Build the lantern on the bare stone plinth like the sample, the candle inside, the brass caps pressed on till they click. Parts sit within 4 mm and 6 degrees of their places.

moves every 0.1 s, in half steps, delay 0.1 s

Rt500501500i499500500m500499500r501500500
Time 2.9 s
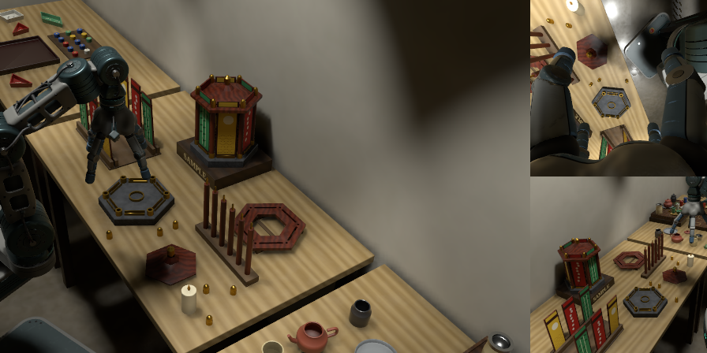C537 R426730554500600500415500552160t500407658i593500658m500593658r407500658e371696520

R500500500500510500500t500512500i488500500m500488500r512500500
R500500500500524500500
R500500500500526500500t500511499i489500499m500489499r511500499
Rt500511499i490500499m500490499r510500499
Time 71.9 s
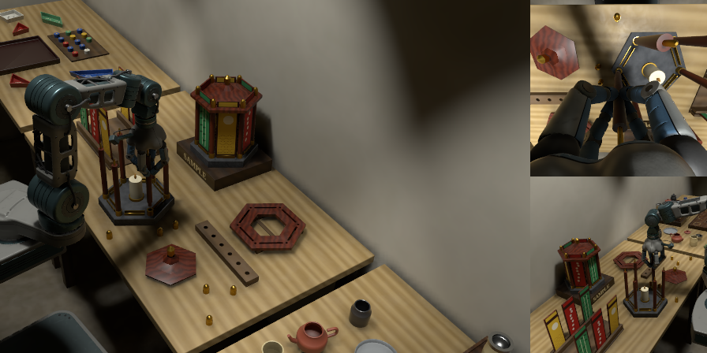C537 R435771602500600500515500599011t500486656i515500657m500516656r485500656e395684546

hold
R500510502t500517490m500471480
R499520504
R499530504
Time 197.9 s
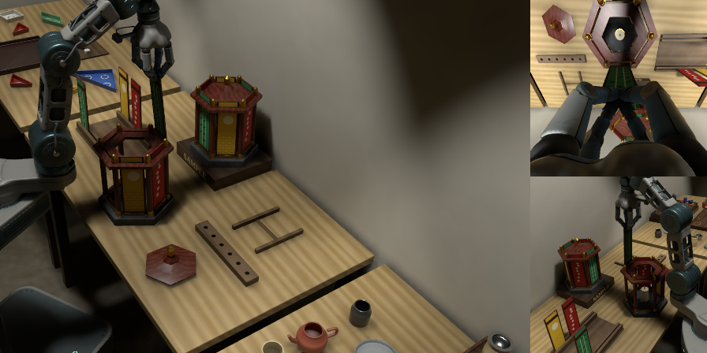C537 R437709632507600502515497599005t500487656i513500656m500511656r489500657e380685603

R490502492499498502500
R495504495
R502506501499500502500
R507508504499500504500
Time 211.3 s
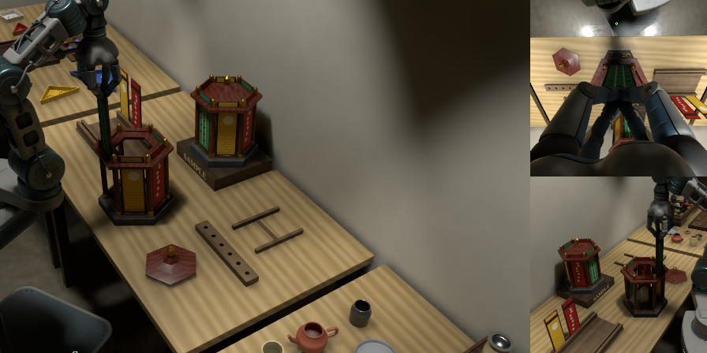C537 R405712608503600501515498599005t500487656i513500656m500511656r488500657e360685564

Ri468499476m498468476r534499474
R500502500i468499476m498468476r534499474
R500518500i468499476m498468476r534499474
R502538500i468499476m498468476r534499474
R502562501499500502500i468499476m498468476r534499474
R502582501i468499476m498468476r534499474
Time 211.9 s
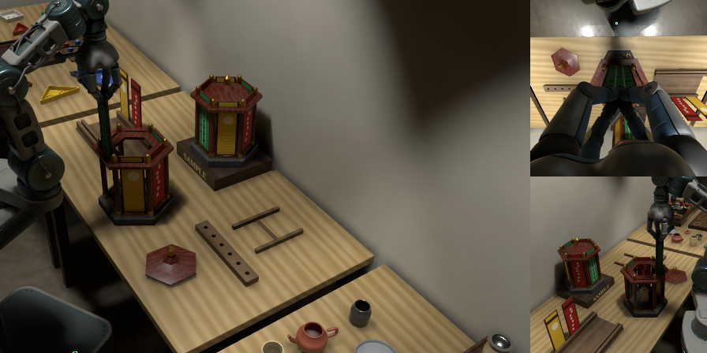C537 R405718608502600501515498599005t500487656i513500656m500511656r488500657e358685561

R504592501499500502500i468499476m498468476r534499474
R502592500499500502500i468499476m498468476r534499474
R500586500i468498476m498468476r534498474
R500578500i468498476m498468476r534498474e496498484
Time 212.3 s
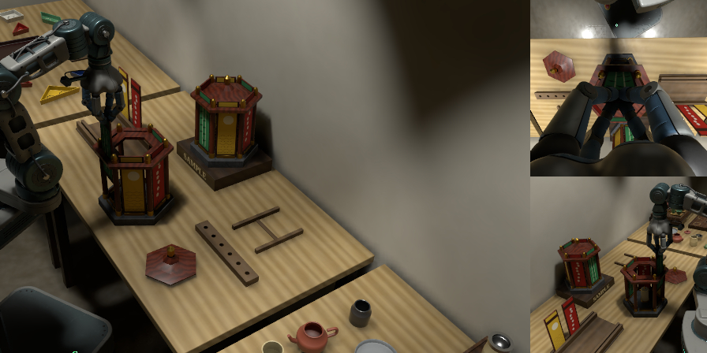C537 R406737608500600500515500599005t500487656i513500656m500511656r488500657e355686558

R500564498i468498476m498468476r534498474
R498550499501500498500i468498476m498468476r534498474
R496540501501502496500i468498476m498468476r534498474
R496536501501500496500i468498476m498468476r534498474
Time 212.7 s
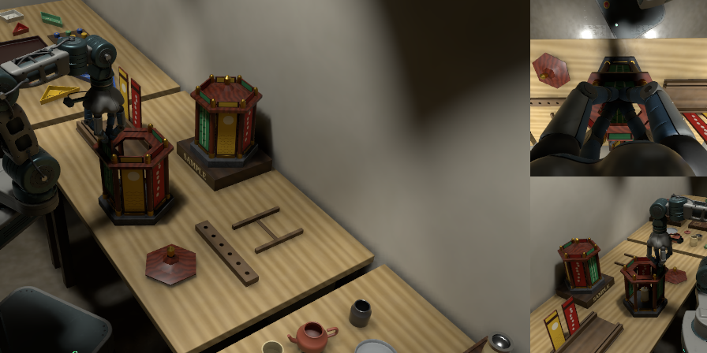C537 R405750608501600500515500599005t500487656i513500656m500511656r488500657e355686556

R498536500501500498500i468498476m498468476r534498474
R500536500i468498476m498468476r534498474
R500530500i468498476m498468476r534498474
R500520500i468498476m498468476r534498474
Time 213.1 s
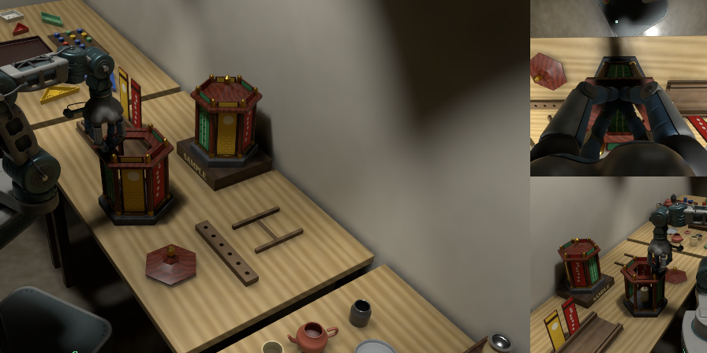C537 R405758608502600501516499599005t500487656i513500656m500511656r488500657e355686555

R500510498i468498476m498468476r534498474
Ri468498476m498468476r534498474
R500500500t499522486i468498476m498468476r534498474
Rt499522486i468498476m498468476r534498474
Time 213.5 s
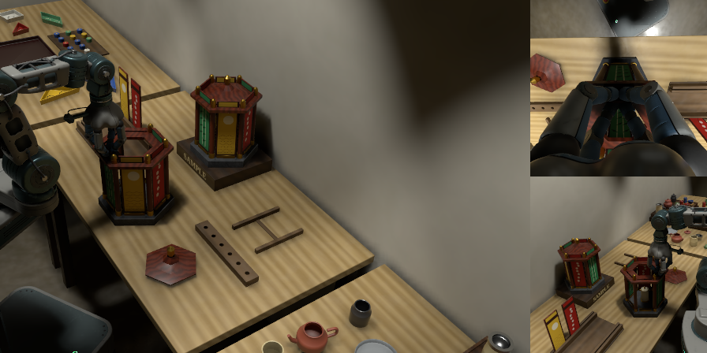C537 R405760608502600501516499599005t500487656i513500656m500511656r488500657e355686555

Rt499522486i468498476m498468476r534498474
Rt500512493i481499488m498481488r521499487
Rt500501499i498500499m500498499r502500499
Rt500498500i502500500m500502500r498500500
Rt500496500i504500500m500504500r496500500
Rt500492500i508500500m500509500r490500500
Rt500491500i509500500m500510500r490500499
Rt500494500
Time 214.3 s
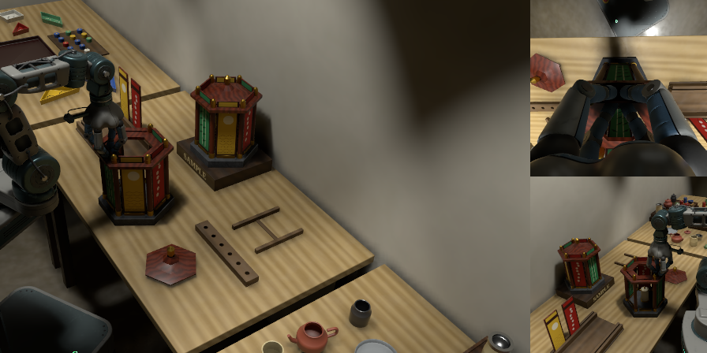C537 R405760608502600501516499599019t500480657i519500657m500518657r481500657e355686555

Rt500498500i502500500m500503500r497500500
Rt500501501i500500501
hold
hold
Rr501500500
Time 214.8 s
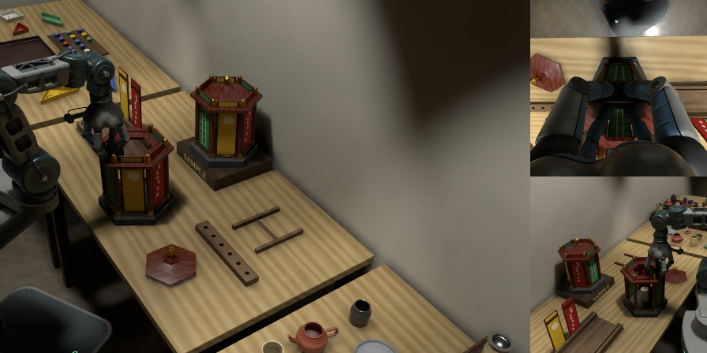C537 R405760608502600501516499599027t500477658i523500658m500523657r477500657e355686555

hold
R500498500t500497500i502500500m500502501r498500501
R500486500r498500501
R500474502500500502500m500502500r498500500
R499460513499500502500m500501500
R500450525499500502500
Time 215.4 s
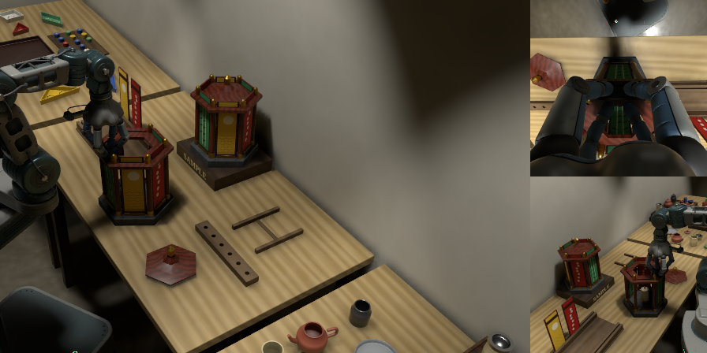C537 R405756609502600501516499599032t500475658i525500658m500525658r475500658e355686556

R501458555499500502500
R499474582
R499490601
R498496605
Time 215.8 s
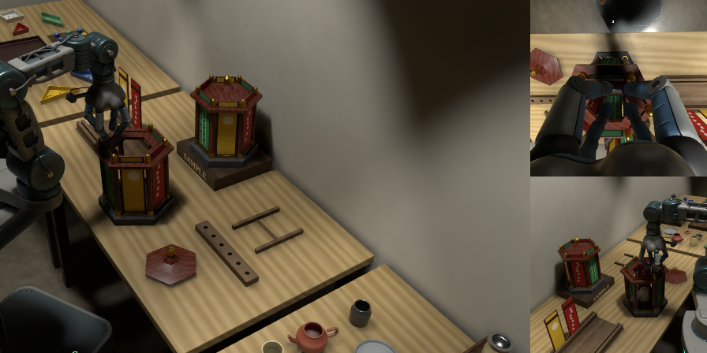C537 R405749622500600500516500599032t500474658i525500658m500525657r475500657e363684566

R498500605
R498502605
R498502605
R498502605
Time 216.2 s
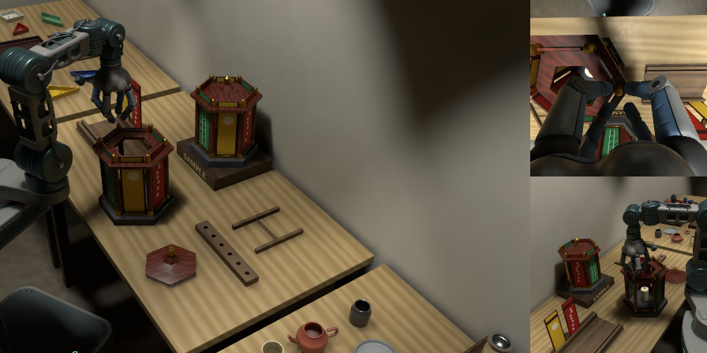C537 R405749644500600499516501599032t500474658i525500658m500525657r475500657e371684583

R500502605
R500502605e529514590
R498502605502498500500
R497502603
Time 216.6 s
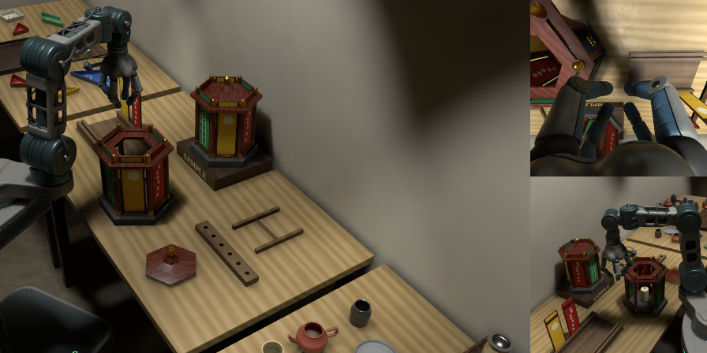C537 R405749667500600499516501599032t500474658i525500658m500525657r475500657e377686603

R498500605
R498502605
R497502603e515534599
R498504605e511540602
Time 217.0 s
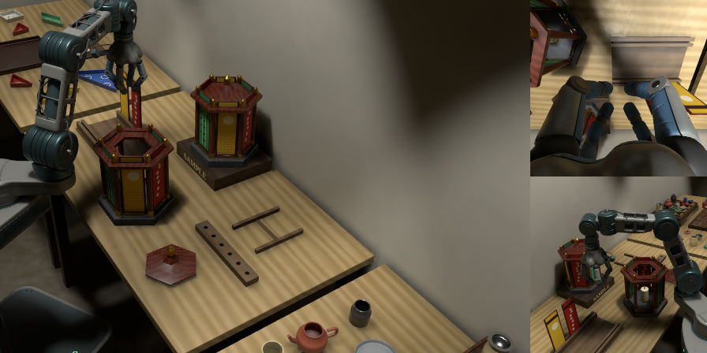C537 R405749689500600500515500599032t500474658i525500658m500525657r475500657e381692624

R499510603e508542603
R497516603
R499528595
R500538580
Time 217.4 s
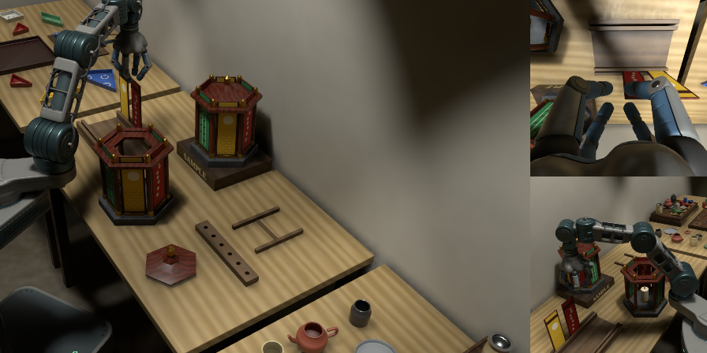C537 R405752711500600500515500599032t500474658i525500658m500525657r475500657e382701646

R500540551
R499534523
R501518506
R502506500
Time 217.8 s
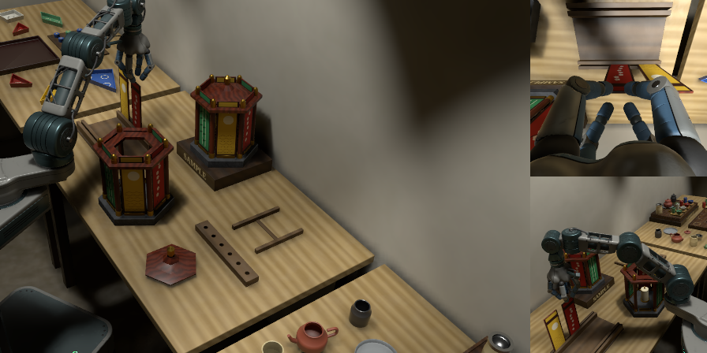C537 R404759720500600500515500599032t500474658i525500658m500525657r475500657e382706653

hold
hold
R500512500
R500524502t500506500i494500500m500495500r505500500
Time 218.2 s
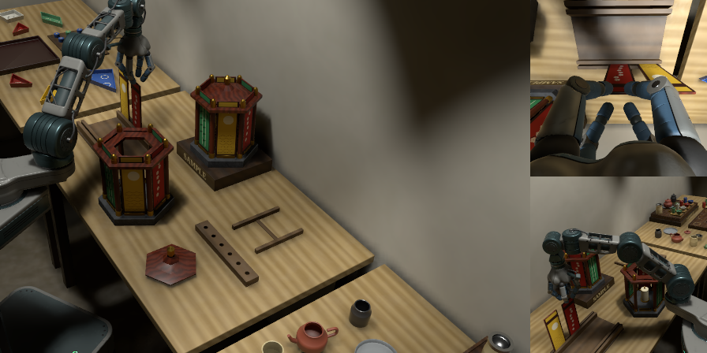C537 R405760720500600500515500599032t500474658i525500658m500525657r475500657e382706652

R500530502e510516498
R500526500t500506500i494500500m500495500r505500500e516522496
R500516498t500506500i494500500m500495500r505500500e509516496
Rt500506500i494500500m500495500r505500500
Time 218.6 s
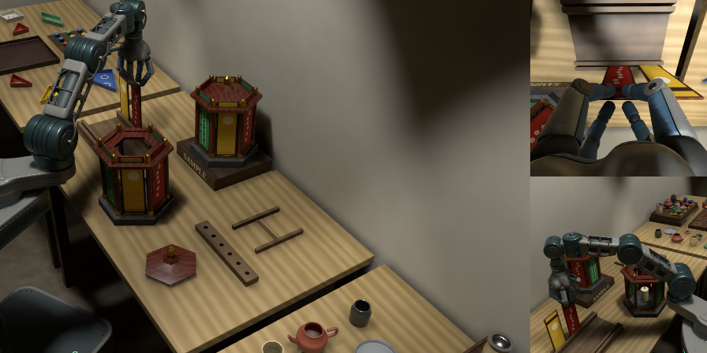C537 R405765720500600500515500599021t500481658i520500658m500520658r480500657e385710652

Rt500506500i494500500m500495500r505500500
Rt500506500i494500500m500495500r505500500
Rt500501500i494500500m500499500r501500500
Rt500509495i486500492m500486493r513500493
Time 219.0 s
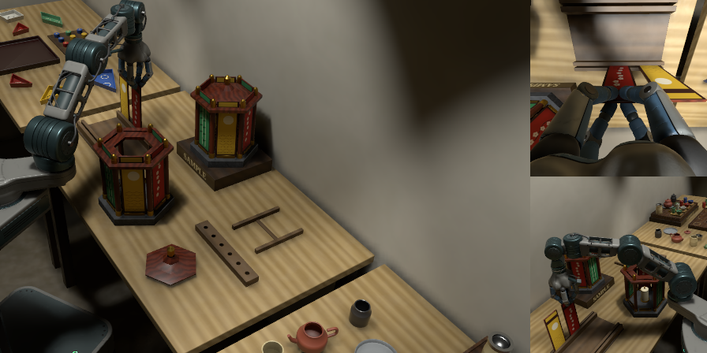C537 R405766720500600500515500599011t500487659i514500659m500516658r484500658e384709652

R498502500t500518488i474500482m500473483r526500483
Rt500524484i466500473m500464474r536500474
Rt500522485m500466475r534500475
Ri468500475r533500476
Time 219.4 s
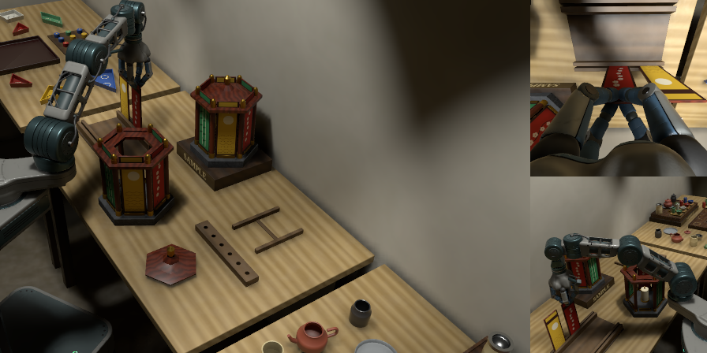C537 R405766720500600500515500599005t500489656i511500657m500514657r486500656e385710652

R500492500
R500478500t500521486
R500454498
R498428492
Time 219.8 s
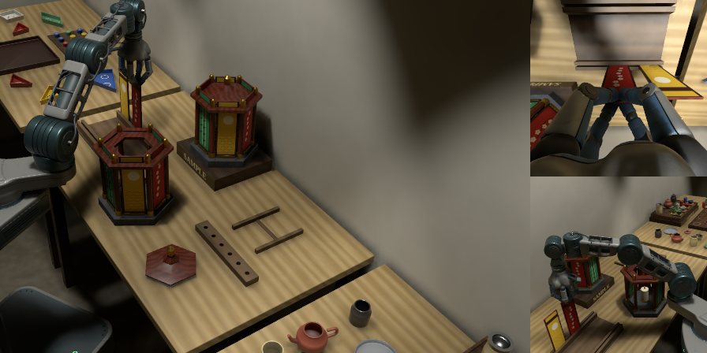C537 R405761720500600500515500599005t500489656i511500657m500514657r486500656e383707652

R495416479
R492422459
R491434445498508500500
R490446441498522500500
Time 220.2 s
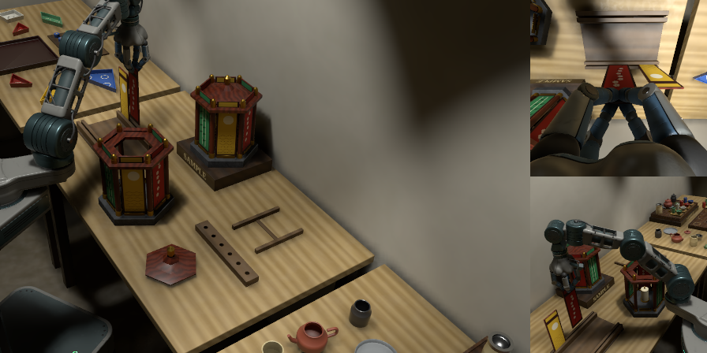C537 R403745713500600500517500599005t500489656i511500657m500514657r486500656e381701647

R489454437500532500500
R489452425500536500500
R488448412498536500500e496468421
R485448409499534502500e494470419
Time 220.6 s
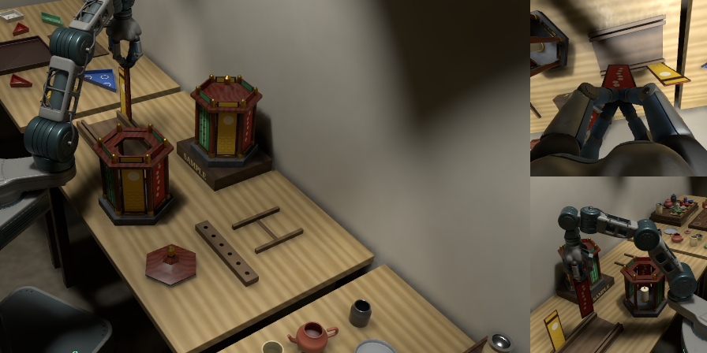C537 R400735697501600500541499591005t500489656i511500657m500514657r486500656e379693632

R484450407499534502500e489470416
R484448405498532500500e487472417
R484448405498532500500e485476419
R486450407500534502500e486480423
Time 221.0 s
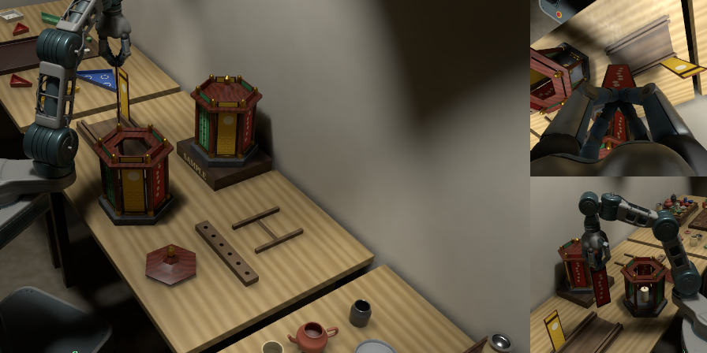C537 R397724677501600500561499579005t500489656i511500657m500514657r486500656e376687614

R488456412500536502500
R489462418498538500500
R493468426498534500500
R496472429500528500500
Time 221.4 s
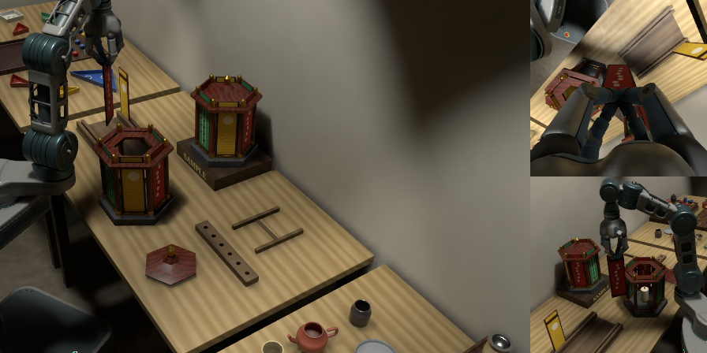C537 R395715660500600501580499560005t500489656i511500657m500514657r486500656e373684599

R498474422504524499500
R499474408506520499500
R503478399506518499500t500520487i468501475m499467475r533501476
R507482400506520499500
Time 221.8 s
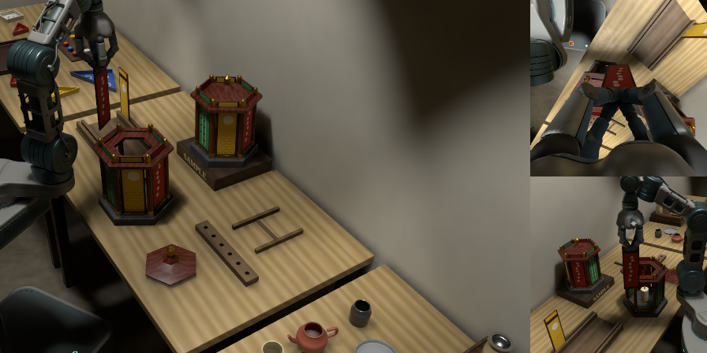C537 R394710641502600505588496547005t500489656i511500657m500514657r486500656e368684582

R510488418504518499500
R509494442500514500500
R507498470498510500500
R504500489i468501475m499467475r533501476
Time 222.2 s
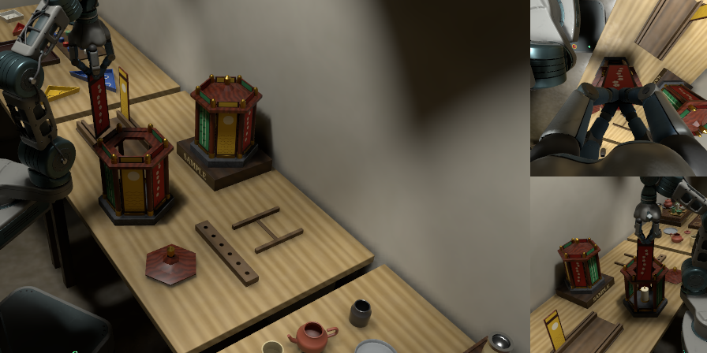C537 R396709628503600506593495537005t500489656i511500657m500513657r486500656e364685573

Ri468501475m499467475r533501476
Ri468501475m499467475r533501476
Ri468501475m499467475r533501476
Ri468501475m499467475r533501476
Ri468501475m499467475r533501476
R504500501i468501475m498467475r533501476
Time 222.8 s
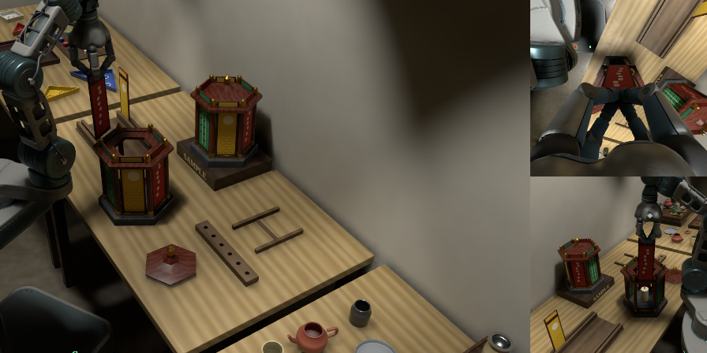C537 R396709627503600506593495536005t500489656i511500657m500513657r486500656e364685573

R512500499498500499500i468501475m498467475r533501476
R518502498497502497500i468501475m498467475r533501476
R520502499497502497500i468501475m498467475r533501476
R516502500i468501475m498467475r533501476
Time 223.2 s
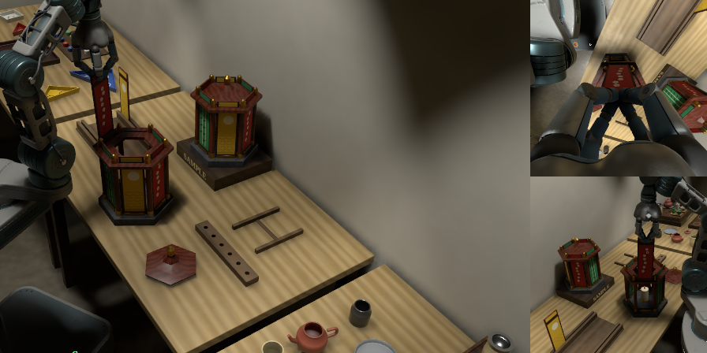C537 R399709627505600504593494536005t500489656i511500657m500513657r486500656e365685574

R509504502496500499500i468501475m498467475r533501476
R505508503496500501500i468501475m498467475r533501476
R505510505i468501475m498467475r533501476
R508512506497500503500i468501475m498467475r533501476
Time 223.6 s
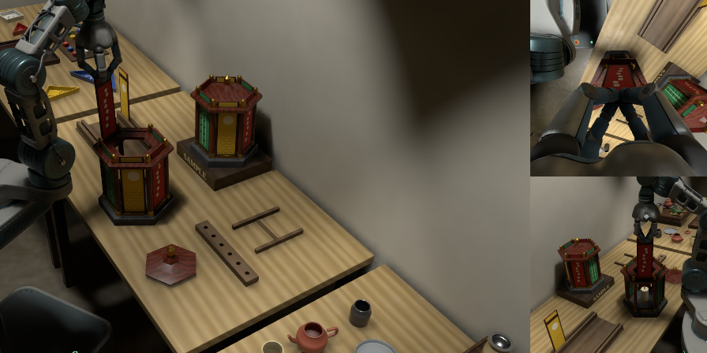C537 R401711628504600502593495536005t500489656i511500657m500513657r486500656e365684575

R505512505i468501475m498467475r533501476
R501508506t499520488i468501475m498467475r533501476
Rt499520488i468501475m498467475r533501476
R500500500t499520488i468501475m498467475r533501476
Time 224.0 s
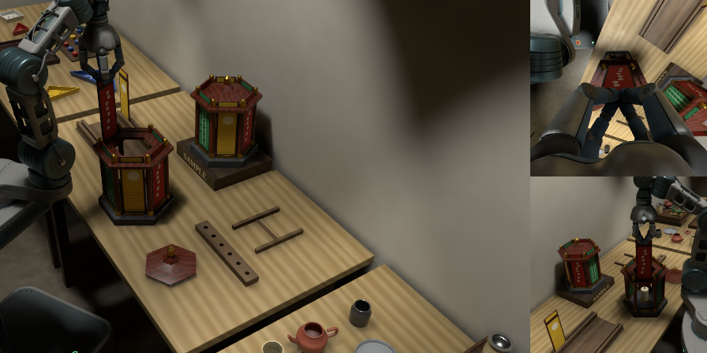C537 R402712628503600501593497536005t500489656i511500657m500513657r486500656e366684576

Ri468501475m498467475r533501476
Ri468501475m498467475r533501476
R500502498i468501475m498467475r533501476
R500518500i468501475m498467475r533501476
R500540502499500502500i468501475m498467475r533501476
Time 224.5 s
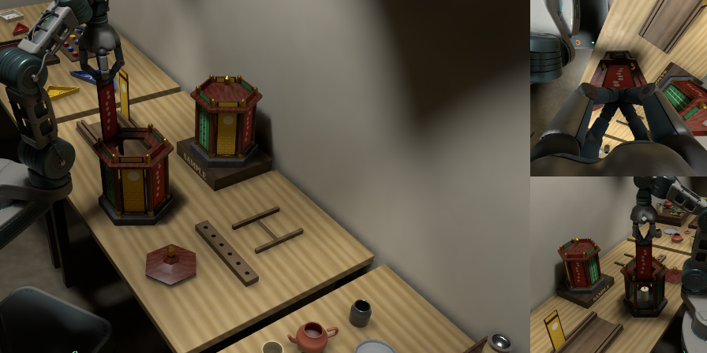C537 R402713628503600501593497536005t500489656i511500657m500513657r486500656e365684576

R502564501t499520488i468501475m498467475r533501476e498500474
R504580501499500502500t499520488i468501475m498467475r533501476
R504588499501500504500t499520488i468501475m498467475r533501476
R502590501t499520488i468501475m498467475r533501476
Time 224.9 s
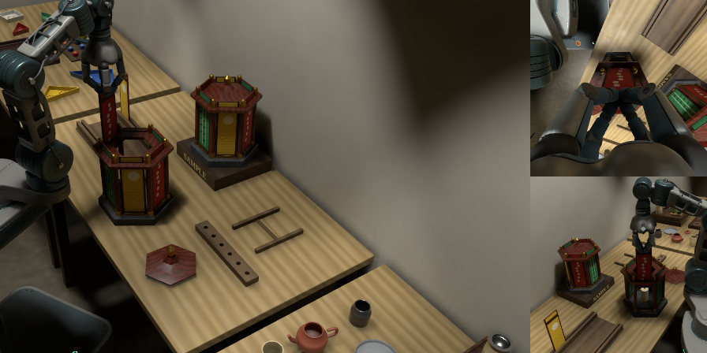C537 R402727629501600500593499536005t500489656i511500657m500513657r486500656e364685571

R500586502500500502500t499520488i468501475m498467475r533501476
R500576500t499520488i467501475m498467475r533501476
R498564500501500498500t499520488i467501475m498467475r533501476
R496552499501500496500t499520488i467501475m498467475r533501476
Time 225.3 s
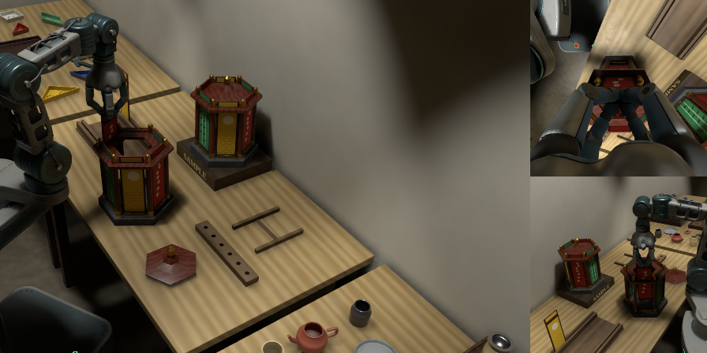C537 R403745629500600500593500536005t500489656i511500657m500513656r486500656e364685568

R496542499t499520488i468501475m498466475r533501476
R498540500499500496500t499520488i468501475m498466475r533501476
R498538500t499520488i467501475m498466475r533501476
R498536500t499519488i467501475m498466475r533501476
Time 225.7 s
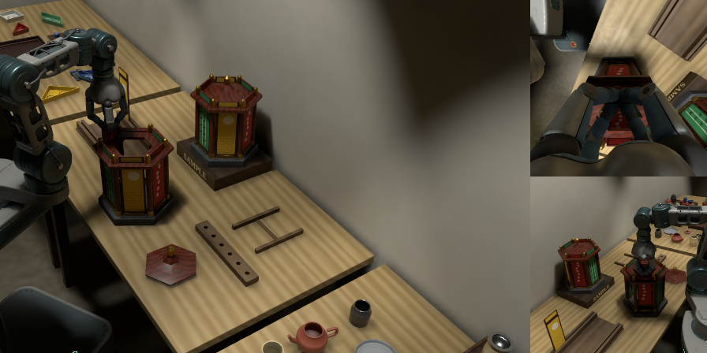C537 R402755629503600499593498536005t500489656i511500657m500513657r486500656e364685567

R500528498t499519488i467501475m497466475r533501476
R500520500t499519488i468501475m497466475r533501476
R500510500t499519488i468501475m497466475r533501476
Rt499519488i468501475m497466475r533501476
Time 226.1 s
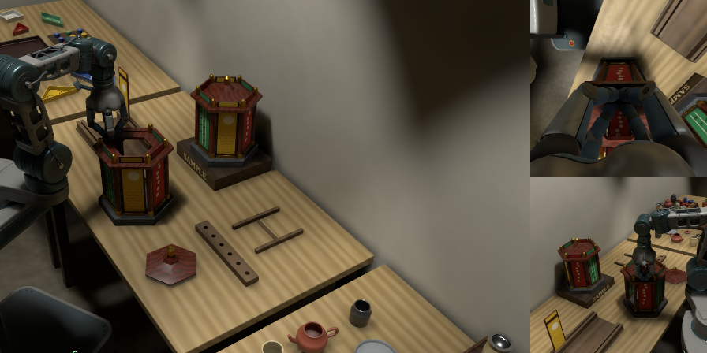C537 R402760629503600499593498536005t500489656i511500657m500513657r486500656e364685568

Rt499519488i468501475m497466475r533501476
Rt499519488i468501475m497466474r533501476
Rt499519488i468501475m497466474r533501476
Rt500510495i482501489m498482489r518501490
Rt500500501i500500501m500500501r499500500
R500500500t500498500i502500500m500502500r498500500
Rt500496500i504500500m500504500r496500500
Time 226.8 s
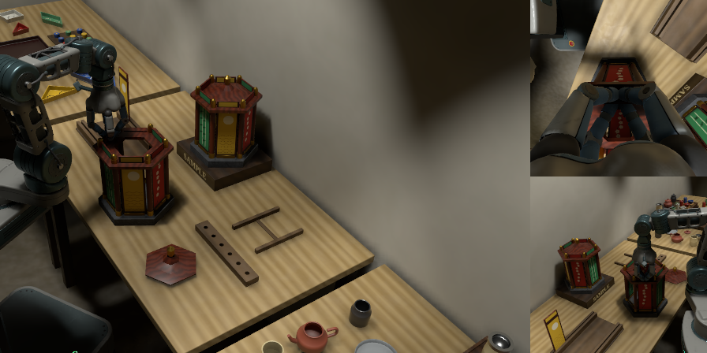C537 R402760629503600500593498536008t500488657i512500658m500515657r485500657e364685568

Rt500491499i510500499m500508499r492500500
Rt500489500i511500499m500509500r491500500
Rt500492500
Rt500497500i503500500m500502500r499500500
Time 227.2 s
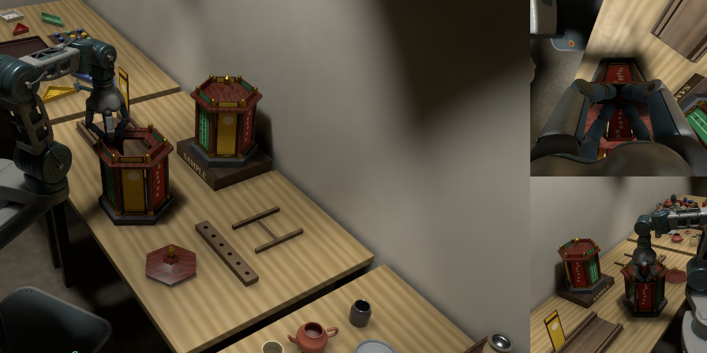C537 R402760629503600499593498536026t500478657i522500657m500523657r477500657e364685568

Rm500499500
Rt500501501i499500501
hold
hold
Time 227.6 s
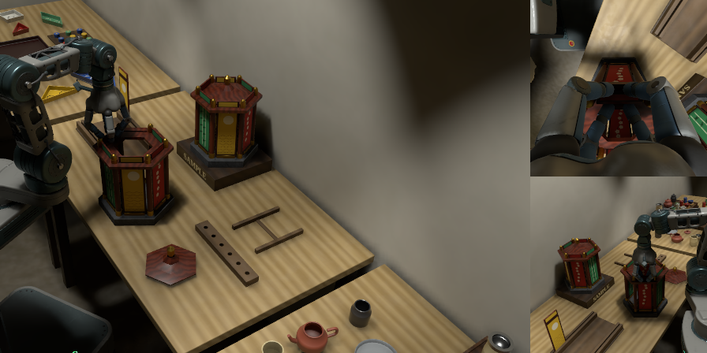C537 R402760629503600499593498536027t500477658i523500658m500523657r477500657e364685568

hold
R500484500500500502500t500497500i502500500m500502501r498500501
R499468502
R497456515500500502500i502500500
R497452530501500504500m500501500
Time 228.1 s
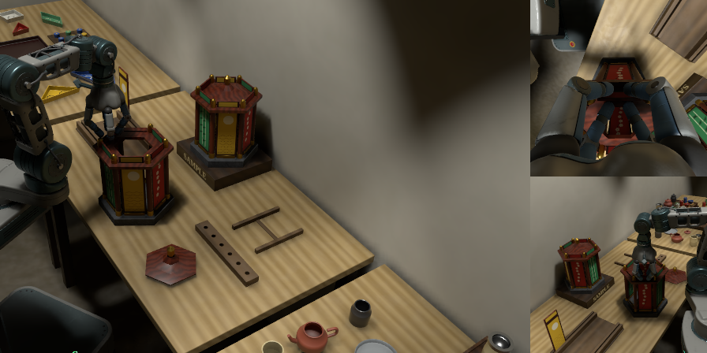C537 R402756629502600500593498536031t500475658i524500658m500524658r476500658e364685568

R496462544499494504500r499500500
R495478557499486502500
R491492574500476500500
R490498589500470500500
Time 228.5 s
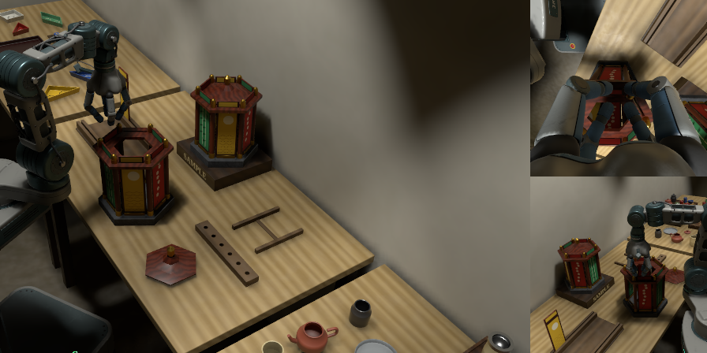C537 R401749639500600500591500542032t500474658i525500658m500525658r475500658e368684578

R488500599500468500500
R488500606502468500500
R484500608502470500500
R486502608502470500500
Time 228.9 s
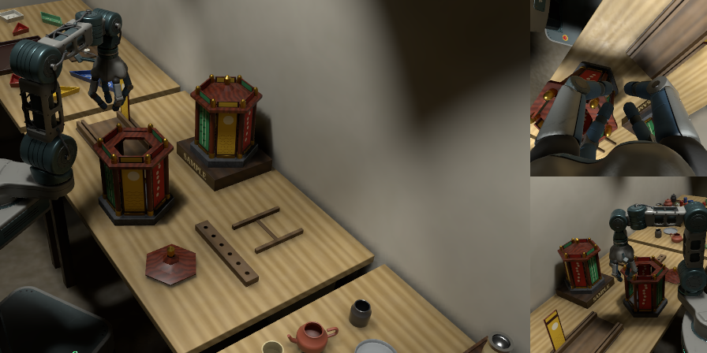C537 R398748661500600500578500562032t500474658i525500658m500525658r475500658e373684596

R487502610500470500500
R486502608500470500500e515520599
R486502608502472500500
R486502606502472500500
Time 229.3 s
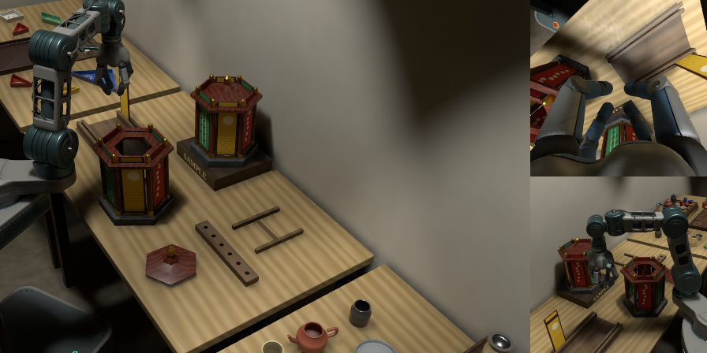C537 R396749684500600499563501578032t500474658i525500658m500525658r475500658e376688618

R487502610502470500500
R487502610502470500500e486524608
R486500608502470500500e474522609
R484500606502468500500e470524608
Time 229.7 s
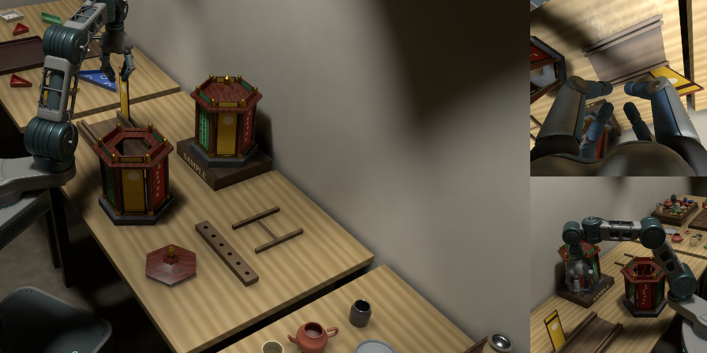C537 R393749707500600499545501590032t500474658i525500658m500525658r475500658e374694641

R487504593502466500500e473528597
R491506578502466500500e484532582
R494508561502472500500e493536565
R496512554502480500500
